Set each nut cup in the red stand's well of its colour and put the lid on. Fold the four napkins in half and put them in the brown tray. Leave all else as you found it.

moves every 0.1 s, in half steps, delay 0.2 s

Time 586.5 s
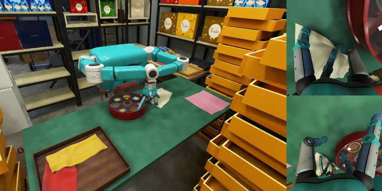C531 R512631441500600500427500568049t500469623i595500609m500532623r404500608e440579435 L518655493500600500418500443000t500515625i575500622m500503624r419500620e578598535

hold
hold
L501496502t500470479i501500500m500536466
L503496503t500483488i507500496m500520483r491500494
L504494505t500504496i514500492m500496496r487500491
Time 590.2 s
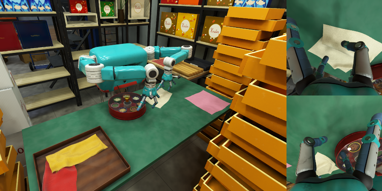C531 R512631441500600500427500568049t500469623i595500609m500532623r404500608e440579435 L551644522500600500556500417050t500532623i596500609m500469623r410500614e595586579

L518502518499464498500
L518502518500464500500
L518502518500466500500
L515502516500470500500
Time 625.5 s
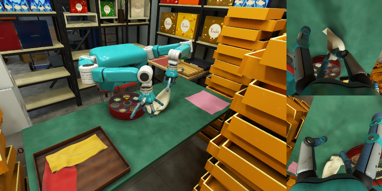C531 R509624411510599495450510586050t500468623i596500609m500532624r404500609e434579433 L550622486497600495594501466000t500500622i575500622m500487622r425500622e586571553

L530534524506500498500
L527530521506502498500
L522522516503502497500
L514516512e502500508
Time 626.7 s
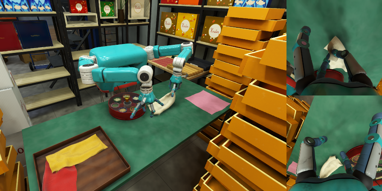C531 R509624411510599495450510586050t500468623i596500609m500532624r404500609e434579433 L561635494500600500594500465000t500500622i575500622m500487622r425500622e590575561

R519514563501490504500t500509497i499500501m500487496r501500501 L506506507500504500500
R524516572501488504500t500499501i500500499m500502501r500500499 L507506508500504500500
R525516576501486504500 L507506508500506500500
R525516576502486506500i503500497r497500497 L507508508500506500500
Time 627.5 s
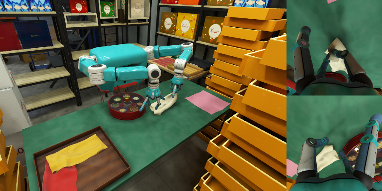C531 R518631438504600498436504577040t500473623i594500611m500527623r407500611e443581437 L565639496500600500591500459000t500500622i575500622m500487622r425500622e591577563

R525518576502488506500r498500498 L509508508500506500500
R522522575501488504500r498500498 L509508508
R519530571501490502500r498500498 L508506506500504500500
R515538571502494501500r498500498 L507508508500506500500
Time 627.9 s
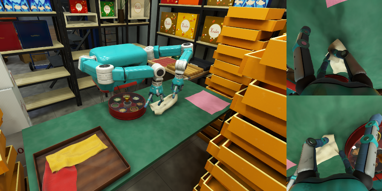C531 R524635454501600499429501571041t500473623i594500611m500527623r408500612e451583442 L567641497500600500589500455000t500500622i575500622m500487622r425500622e592578565

R511542566502496499500r498500498 L509508508500506500500
R507538557 L506506507500504500500
R505532544500498500500r496500497 L506504505
R503524530 L504502505499502498500
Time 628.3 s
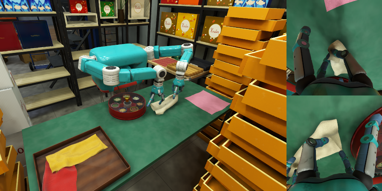C531 R527644469500600500426500567041t500473623i594500611m500528623r410500614e458587447 L569643499500600500588500452000t500500622i575500622m500487622r425500622e593579567

R502514520
Rr497500497 L499498502500502500500
R499498502r497500497
Rr497500497
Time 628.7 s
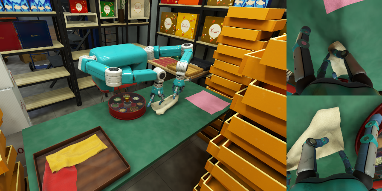C531 R528649475500600500426500567041t500473623i594500611m500528623r406500611e461590449 L569644499500600500587500451000t500500622i575500622m500487622r425500622e593580567

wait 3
R501500504500502500500
R502504506
R504508507500504500500
R507510508500506500500
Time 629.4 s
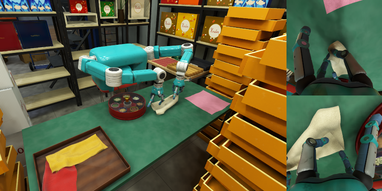C531 R528649475500600500426500567041t500473623i594500611m500528623r407500611e461590449 L569644499500600500587500450000t500500622i575500622m500487622r425500622e593580567

R510512512500508500500
R510512512498508501500
R507514510498508501500
R506514507499506498500
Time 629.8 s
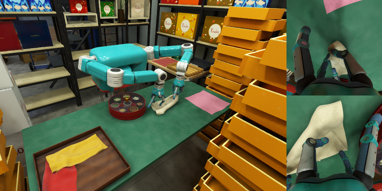C531 R530652477500600500429500571041t500473623i594500611m500528623r407500611e463592451 L569644499500600500587500450000t500500622i575500622m500487622r425500622e593580567

R504516505
R501516504
R499514502
R498512501
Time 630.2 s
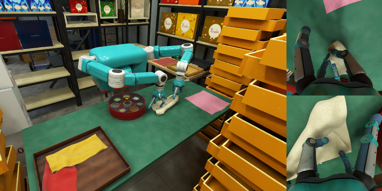C531 R531656478500600500432500573041t500473623i594500611m500528623r407500611e464594453 L569644499500600500587500450000t500500622i575500622m500487622r425500622e593580567

R498508501
R498504501
hold
hold
Rt500505500i503500497m500496501
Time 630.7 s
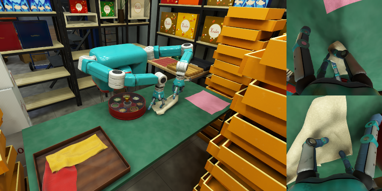C531 R531658478500600500432500573041t500472623i594500611m500527623r406500611e464595453 L569644499500600500587500450000t500500622i575500622m500487622r425500622e593580567

hold
Rt500506500m500495500
Rt500506500m500494500
Rt500506500
R500502500t500506500i503500497m500495500
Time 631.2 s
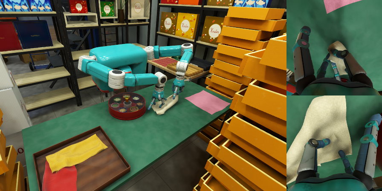C531 R531658478500600500432500573033t500478623i593500611m500525623r406500611e464595453 L569644499500600500587500450000t500500622i575500622m500487622r425500622e593580567

Rt500506500m500495500
Rt500506500m500495500
Rt500506500m500495500
Rt500506500m500494500
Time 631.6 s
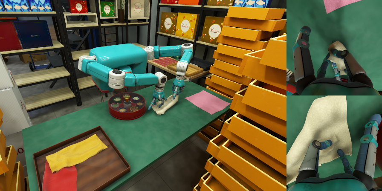C531 R532658478500600500432501573022t500484624i593500611m500520623r406500611e464595453 L569644499500600500587500450000t500500622i575500622m500487622r425500622e593580567

R498504501t500506499m500494499
Rt500506499m500494499
Rt500506499m500498499
Rt500505500
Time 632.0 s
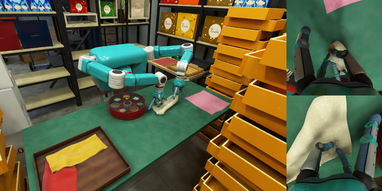C531 R531658478500600500432500573011t500491624i593500612m500516624r406500611e464595453 L569644499500600500587500450000t500500622i575500622m500487622r425500622e593580567

Rt500503498m500495498
Rt500513491i502500499m500480489r499500499
Rt500521483i499500501m500468477r502500502
Rt500522482i496500503m500468474r504500504
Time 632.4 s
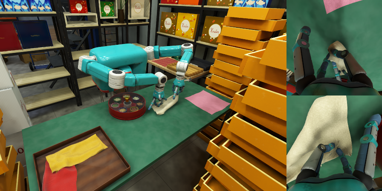C531 R532658478501600500432501573005t500495623i593500612m500514623r406500611e464595453 L569644499500600500587500450000t500500622i575500622m500487622r425500622e593580567

Ri494500504r505500504
Ri495500504r505500504
Ri494500504r505500503
Ri494500504
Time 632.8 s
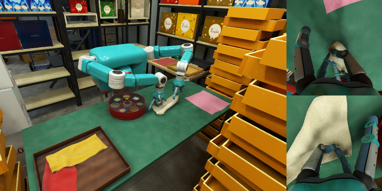C531 R531659478500600500432501573000t500498621i588500615m500510621r410500614e464596453 L569644499500600500587500450000t500500622i575500622m500487622r425500622e593580567

Ri496500503r503500502
Ri496500502r506500503
Ri498500501
hold
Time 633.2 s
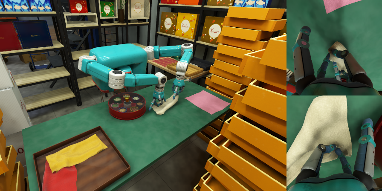C531 R531659478500600500432500573000t500498621i584500618m500510621r415500617e464596453 L569644499500600500587500450000t500500622i575500622m500487622r425500622e593580567

Ri498500501r505500503
Rr506500503
hold
Ri498500501r504500502
Rr504500502
hold
Ri499500500
Rr503500501
Ri498500501
Ri498500501
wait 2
R498492499i499500500 L502492501500502500500
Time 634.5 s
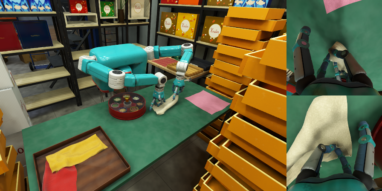C531 R532658478501600500432501573000t500498621i576500622m500510621r422500621e464596453 L569644499500600500587500450000t500500622i575500622m500487622r425500622e593580567

R498482499 L502486501500504500500
R499470496500500500500 L504478499500508500500
R501462496 L504472499500512500500
R500458494502500499500 L506470498500514500500
R500454492 L508470500500514500500
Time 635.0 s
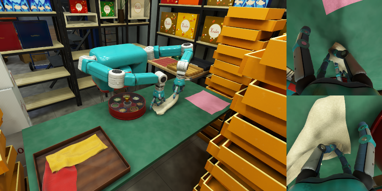C531 R531655477501600500432500573000t500498621i575500622m500510621r424500621e464594452 L570642499500600500585500447000t500500622i575500622m500487622r425500622e593579568

R502454491499500498500 L509468495498512499500
R503454491 L508464493497510497500
R505454490499500496500 L508462491497510497500
R507456488496502493500 L507464489497510497500
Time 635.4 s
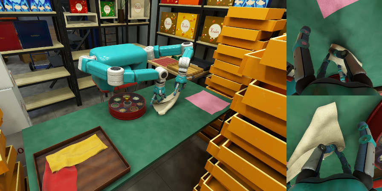C531 R532647475501600501432500573000t500498621i575500622m500509621r424500622e463589452 L572636498500600499579500439000t500500622i575500622m500487622r425500622e593577568

R506458486496502493500 L509466489497510497500
R506458486496502493500 L509466489497510497500
R508456485494502493500 L509466489495510497500
R508458485494502493500 L509464487494510495500
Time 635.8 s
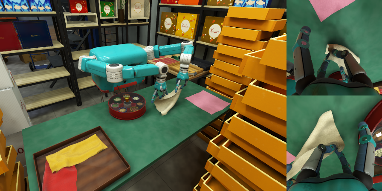C531 R533638473505600499432505573000t500498621i575500622m500509621r424500622e462584451 L574629496502600497575496433000t500500622i575500622m500487622r425500622e592574568

R508456485496502493500 L509464489496510495500
R506458486496502493500 L509466489497510497500
R508458485494500493500 L511466486495508497500
R508458485494500493500 L512468484495508497500
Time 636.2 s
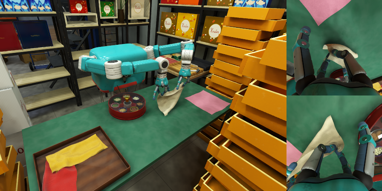C531 R535629469510599495434511574000t500498621i575500622m500509621r424500622e461579451 L576622493505600494569492428000t500500622i575500622m500487622r425500622e591572567

R507458483496502493500 L512470484494506495500
R509460483495502491500 L511470482494502495500
R513462481493502492500 L513470481494502495500
R515464479494502493500 L513472481494502495500
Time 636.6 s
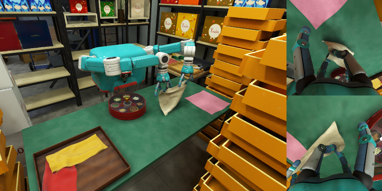C531 R537620465515598491435517574000t500498621i575500622m500509621r424500622e460575451 L579615489507599490565488425000t500500622i575500622m500487622r425500622e590570566

R516464478494500493500 L513472481494502495500
R516466478494500493500 L513472481494502495500
R516466476494500493500 L513470479494504493500
R516466476494502493500 L513470481494504493500e493488490
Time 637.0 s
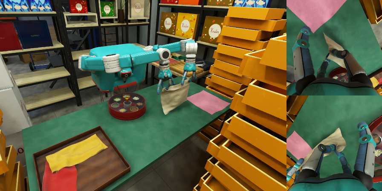C531 R541613460520597487437523574000t500498621i575500622m500509621r424500622e460571452 L582610485510599486563483424000t500500622i575500622m500487621r425500622e589568563

R518466476494502493500 L513472481494502495500e491484492
R516466478493500492500 L513472481494502495500e493490490
R516468478493500492500 L513474481494502495500e495496489
R514468477494500493500 L511474482494502495500e495496489
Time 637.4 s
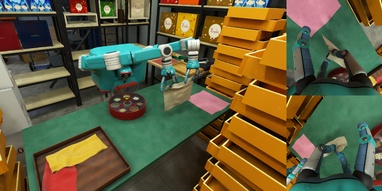C531 R544606455524595483439529573000t500498621i575500622m500509621r424500622e461568455 L585604480513597482561478424000t500500622i575500622m500488621r425500622e587566561

R513472481494502495500 L510476484494502495500e493492492
R511474486496502495500 L509478487495502497500
R509480489496500495500 L505484490497502497500
R507482489 L506486492
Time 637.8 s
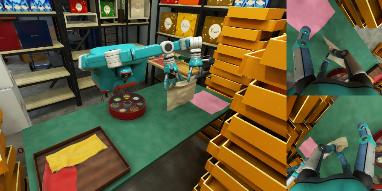C531 R548600450528593478440535572000t500498621i575500622m500509621r424500622e462566457 L588599476516596478559473424000t500500622i575500622m500488621r425500622e586564559

R504488493498500499500 L503490497498500499500
R501492498 L502492499
R500494500 L500494500
hold
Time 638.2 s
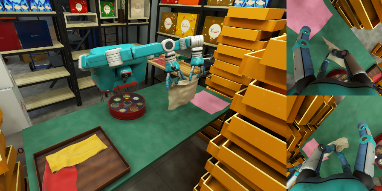C531 R550597447530592477441537572000t500498621i575500622m500509621r424500622e463565459 L589597474517596476558471424000t500500622i575500622m500488621r425500622e585564557

hold
hold
hold
hold
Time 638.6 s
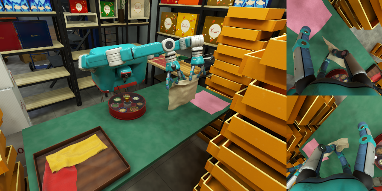C531 R550597447531592477441538572000t500498621i575500622m500509621r424500622e463565459 L590596474517596476558470424000t500500622i575500622m500488621r425500622e585564557

hold
R499504502500498500500 L499504504
R499510502498496501500 L499510504
R499518502497492503500 L500520506502500499500
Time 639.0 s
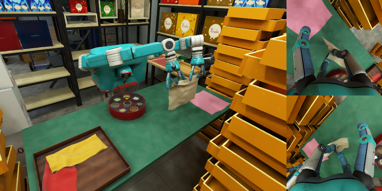C531 R550597447531592477441538572000t500498621i575500622m500509621r424500622e463565459 L589597474517596476558470424000t500500622i575500622m500488621r425500622e585564557

R497522505497490505500 L500528506502500501500
R496528507495488506500 L498534509
R494528508496488507500 L495532512502500501500
R491528513500490506500 L491530517503500503500
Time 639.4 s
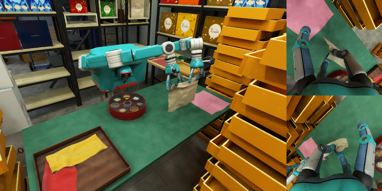C531 R549602448529593477436537567000t500498621i575500622m500509621r424500622e463567458 L590602475516596477558472424000t500500622i575500622m500488621r425500622e586565558

R489528518502492508500 L488526522503500503500
R487526521503494510500 L487524525503500503500
R485524525505496509500 L485522525505500503500
R483522526505498509500 L483522526505500503500
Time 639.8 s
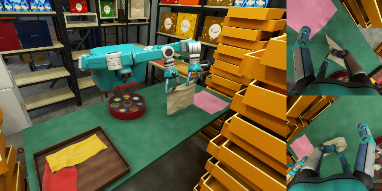C531 R548609450526594479429534562000t500498621i575500622m500509621r424500622e463569456 L588609479515597479559474423000t500500622i575500622m500488621r425500622e588568561

R482522524505498509500 L483522526505500503500
R485524525505496509500 L483522526505500503500
R485524525505496509500 L485522525506500505500
R483524526507496508500 L485524525506500505500
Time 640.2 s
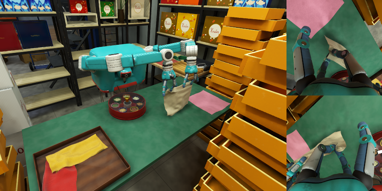C531 R544614456520596482426527562000t500498621i575500622m500509621r424500622e463571456 L584615484513598482559478422000t500500622i575500622m500488621r425500622e590570565

R483524526506498507500 L484524524506500505500
R484524524504498507500 L484524524505498503500
R484524524504498507500 L484524524505498503500
R485524525504498505500 L485524525504498505500
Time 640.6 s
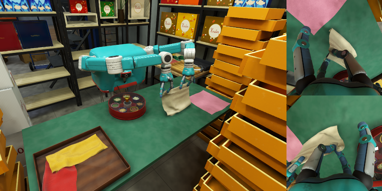C531 R541620461515598487423520561000t500498621i575500622m500509621r424500622e463574454 L581620489510599486560483422000t500500622i575500622m500488621r425500622e591572567

R484524524504496505500 L484524524504498505500
R484526524506496507500 L486524523505498503500
R484526524506498507500 L486524523505498503500
R484526524504498505500 L484524524506498505500
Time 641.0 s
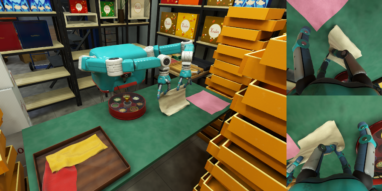C531 R538626466511599490421515559000t500498621i575500622m500509621r424500622e463577453 L578626494507599489562487422000t500500622i575500622m500488621r425500622e592574570

R484524524504498505500 L484524524506498505500
R482526524504498507500 L484524524506498505500
R484526524504498507500 L484524524505498503500
R485524525506496505500 L485524525505498503500
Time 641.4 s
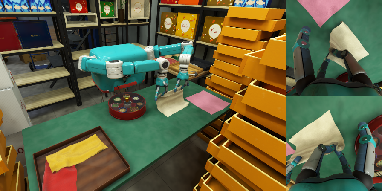C531 R535632471506600494420509559000t500498621i575500622m500509621r424500622e462580452 L575632499504600494563492423000t500500622i575500622m500488621r425500622e593575572

R485524525506496505500 L484524524505498503500
R484524524504496505500 L484524524503498503500e501500510
R484524524503496503500 L484524524503500503500e503504510
R482524524502494501500 L484522524e503508510
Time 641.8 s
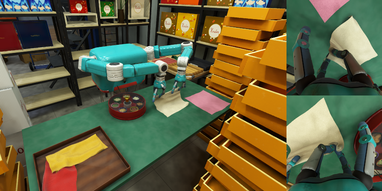C531 R531638476502600497418504557000t500498621i575500622m500509621r424500622e463583452 L572638504502600497565497424000t500500622i575500622m500488621r425500622e594578574

R482526522501494502500 L484524524501498502500
R482528522501494502500 L482526524502498501500
R484522524502494501500 L484524524
R485520521502494501500 L485520519
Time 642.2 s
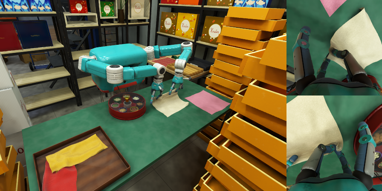C531 R528644481501600498416501553000t500498621i575500622m500509621r424500622e462587451 L568644509501600499565499424000t500500622i575500622m500488621r425500622e594579576

R488516516 L488514516501498502500
R491510511500498500500 L491510513
R494506508500498500500 L494506508
hold
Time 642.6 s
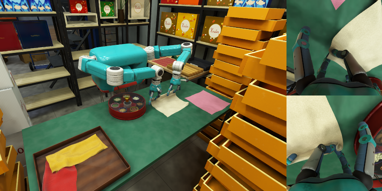C531 R525649485500600500414500551000t500498621i575500622m500509621r424500622e462589451 L566648512500600500566500425000t500500622i575500622m500488621r425500622e595580578

L499498502
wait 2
R501496498 L501496498
R506494492500502500500 L507496494
R510492484500506500500 L509494487499500498500
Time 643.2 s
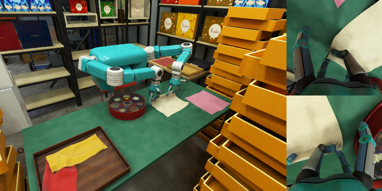C531 R525650486500600500413500550000t500498621i575500622m500509621r424500622e462590451 L565649513500600500566500425000t500500622i575500622m500488621r425500622e595581578

R515490481499508498500 L512492484499502498500
R516490478498508499500 L515492481498502499500
R518490476498508499500 L517492480
R518490476498508499500 L515492481498502499500
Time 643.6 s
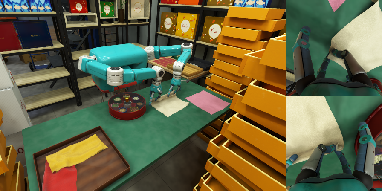C531 R527649482500600500415500553000t500498621i575500622m500509621r424500622e462590451 L567649511500600500565500424000t500500622i575500622m500488621r425500622e595581577

R518492476498506499500 L515492479
R518492478497506497500 L515494479
R518494478496508495500 L515496481498500499500
R518498476496508493500 L515498481497502497500
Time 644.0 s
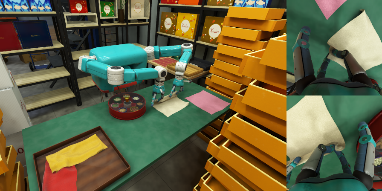C531 R531647477501600498418502558000t500498621i575500622m500509621r424500622e463589452 L571648506501600498565498424000t500500622i575500622m500488621r425500622e594581575

R518500476494508493500 L515500481494502495500
R518500476494508493500 L515500479494500495500
R518500476493508492500 L515500479494500495500
R516502476493508492500 L515502479494502495500
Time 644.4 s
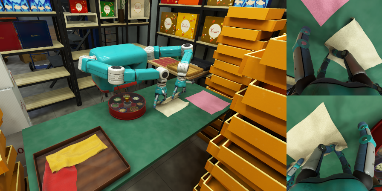C531 R535647472505600495422507562000t500498621i575500622m500509621r424500622e464589453 L574648501503600496564495423000t500500622i575500622m500488621r425500622e594582572

R516504476493508492500 L515504481493502496500
R518504478493508492500 L513504481493500496500
R518504478493508492500 L513502481494500495500
R516504476493506492500 L515504481494502495500e497496490
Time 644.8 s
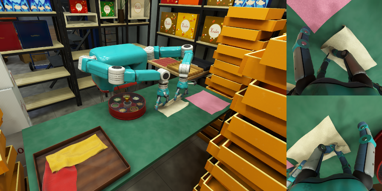C531 R539648466510599490426514566000t500498621i575500622m500509621r424500622e464589453 L578649496506599492563490423000t500500622i575500622m500488621r425500622e594583570

R516506476493506492500 L515506481494502495500e499500490
R516508476493506492500 L513504481492500494500
R517508480493504492500 L511506482492500494500
R515514479494504493500 L511512482494500495500
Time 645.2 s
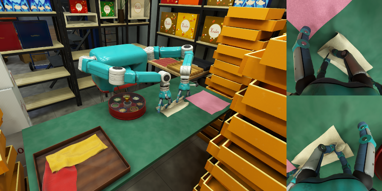C531 R543650460515598484431522569000t500499621i575500622m500509621r424500622e465590454 L581650492509599487562485423000t500500622i575500622m500488621r425500622e594584568

R516510476494504493500 L513510481494500495500
R513508481494502493500 L512508486494500495500
R509506487494502493500 L509504489494500495500
R505504490 L506502492495500497500
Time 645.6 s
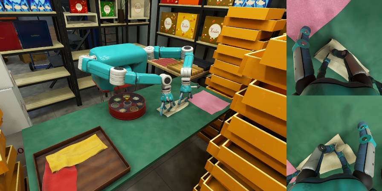C531 R547653455519596479435528570000t500499621i575500622m500509621r424500622e466591455 L584653487512598483562479424000t500500622i575500622m500488621r425500622e593586566

R504502493497502497500 L503502495
hold
hold
hold
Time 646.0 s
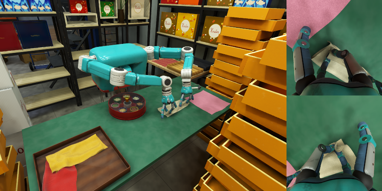C531 R549655453522595476436532570000t500499621i575500622m500509621r424500622e466593456 L586654485514597480561475425000t500500622i575500622m500488621r425500622e593587566

hold
hold
R500494500
hold
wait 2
